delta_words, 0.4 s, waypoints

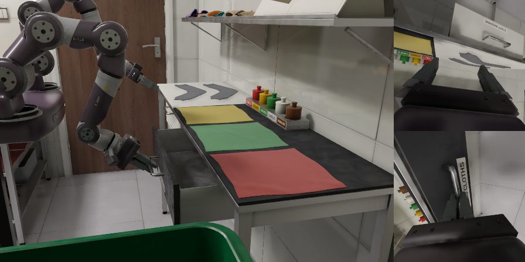R -144 444 997, 78 60 18, -58 80 -14, 10. L -197 274 1474, 74 58 35, -43 0 90, 94. Base. Camera 1208, 0 31 95, 100 0 0

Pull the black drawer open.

R left 11 down 3 near 2 cw 1 tipleft 2 close 10 L up 1 away 1 B501500500
